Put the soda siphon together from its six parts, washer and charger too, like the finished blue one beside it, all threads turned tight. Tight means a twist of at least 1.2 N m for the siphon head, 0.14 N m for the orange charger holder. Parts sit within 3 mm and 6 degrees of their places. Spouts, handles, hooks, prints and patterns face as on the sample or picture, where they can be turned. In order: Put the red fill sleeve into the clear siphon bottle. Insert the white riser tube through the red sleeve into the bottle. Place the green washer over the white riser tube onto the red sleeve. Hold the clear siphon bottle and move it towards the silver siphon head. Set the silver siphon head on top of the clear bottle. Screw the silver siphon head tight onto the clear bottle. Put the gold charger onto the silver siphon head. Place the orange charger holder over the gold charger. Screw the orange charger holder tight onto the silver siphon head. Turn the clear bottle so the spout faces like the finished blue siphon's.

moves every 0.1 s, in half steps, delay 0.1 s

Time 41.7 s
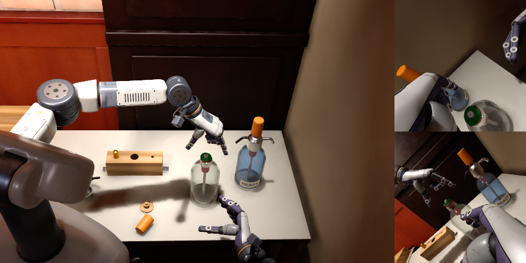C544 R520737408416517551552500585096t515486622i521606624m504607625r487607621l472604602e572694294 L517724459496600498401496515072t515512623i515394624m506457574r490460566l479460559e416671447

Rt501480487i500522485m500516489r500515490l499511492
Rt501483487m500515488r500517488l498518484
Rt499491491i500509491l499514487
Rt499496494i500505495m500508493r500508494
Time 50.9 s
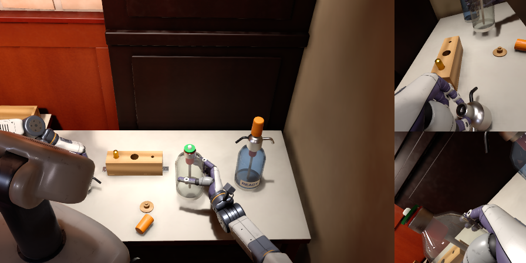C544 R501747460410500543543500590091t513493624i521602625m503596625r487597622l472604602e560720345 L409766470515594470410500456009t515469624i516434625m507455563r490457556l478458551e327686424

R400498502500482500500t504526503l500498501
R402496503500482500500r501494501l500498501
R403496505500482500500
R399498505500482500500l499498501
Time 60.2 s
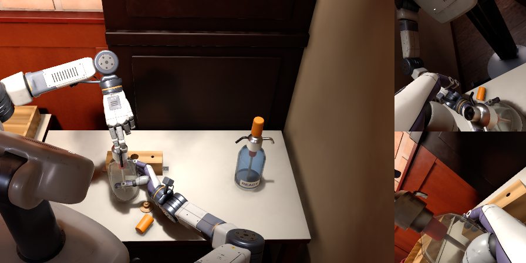C544 R448757461401500512512499599092t516491624i521601626m504594627r488595622l472597606e537726372 L449714461510599504475498597096t515512623i523394624m506396625r490460566l479461560e370674449

L533512496457500506500e566520515
L551520487449502509500e582530514
L559526477468502506500e567526509
L550528463e535518504
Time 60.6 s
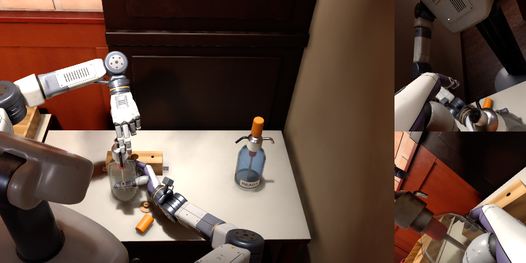C544 R448757461401500511511499599092t516491624i521601626m504594627r488595622l472597606e537726372 L454716458507598482475519595096t515512623i523394624m506394625r490460566l479461560e380677451

Rt498525503m500492499r500495500 L534528450e506512498
L518530443e487512499
L505530440e475512497
L493524448500494500500
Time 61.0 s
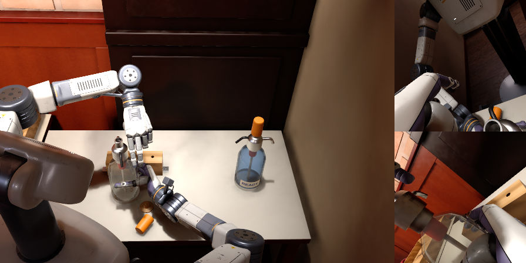C544 R448757461401500511511499599091t516491624i521601626m504594626r488595622l472597606e537726372 L462722448505597478476522594096t515512623i523394624m506394625r490460566l479461560e383681451

L486512459500486500500
L478504469500478500500
L465500475499470498500
L455500488499464498500
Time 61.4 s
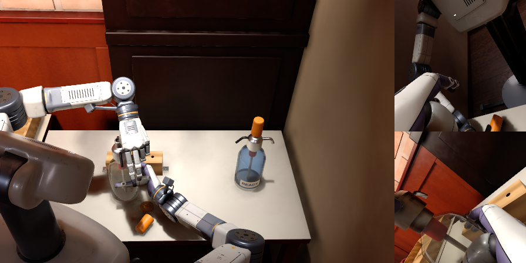C544 R448756461401500512512499599091t515491624i521601626m504594626r488595622l472597606e537726372 L460724440507598479468522592096t515512623i523394624m506394625r490460566l479461560e376681450

L444500509499460498500
L447502536500456500500t505500500e414494469
L457502563500454500500t507501500e433490474
L479502582498454501500t507504499
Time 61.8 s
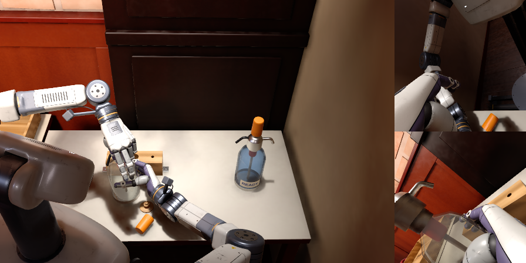C544 R448756461401501512512499599091t516492624i521601626m504594626r487595622l472598606e537726372 L451724441513597482445522581096t511509624i523394624m506394625r490460566l479461560e358682445

L504502595500454500500t506507498
Rt495524503i500489502m501491500l500499500 L533502593500456500500t503509498
L557502582500456500500t499510497
Rt493524503l501501499 L575502559500456500500t497509497e538492519
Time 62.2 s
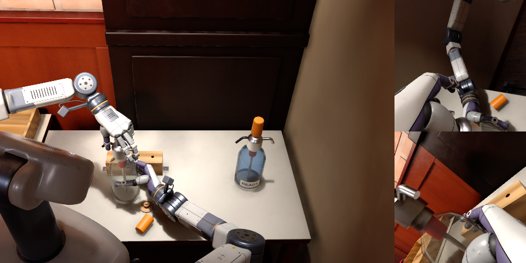C544 R448756462401501512512500599091t518492624i521602625m504594626r487594622l472597606e537726372 L451724457518597486423523560096t522509624i523394624m506394625r490460566l479461560e355681444

Rt492525503m501492500r500497500 L584502535503456501500t493506498e535484513
L581500505503458501500t491502499e528480511
L570500477502458499500t489496501e515476505
Rt492526503m500493500r501498500l499503499 L547500458502458499500t490490503e492464495
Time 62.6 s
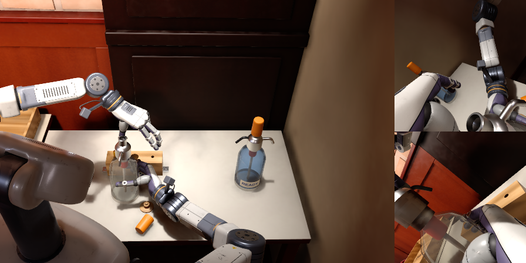C544 R449756462401500512512501599092t517491624i521602625m505593627r487594622l473595607e537726372 L466725465520598492408522534096t521524618i523394624m506394625r490460566l479461560e362679447

L519502445501458497500t494485506
L489504445499456498500t500485506
Rt497526504i499491502m500494500r500497501l500499501 L462504451499456498500t506487506
L440504472499456498500t508491504
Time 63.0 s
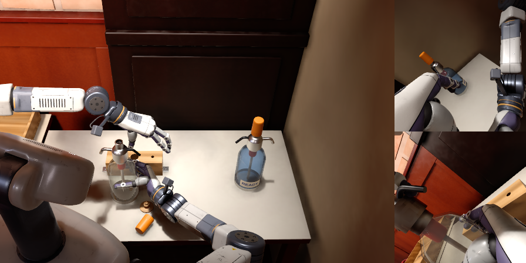C544 R447756461401500512512500599092t512490623i522601626m505593627r488595622l472598606e537727372 L470725456522598500402522502096t503512621i523394624m506394625r490460566l479461560e355668443

Rt499525504r500494501l500499500 L424504496497456499500t511496503
L420506527498454501500t510504500e428496458
Rt500525504m499492499r500495500l499502499 L424506556498454501500t507511498e441508464
Rt500524503l500501500 L442506558499464503500t504515497e461510475
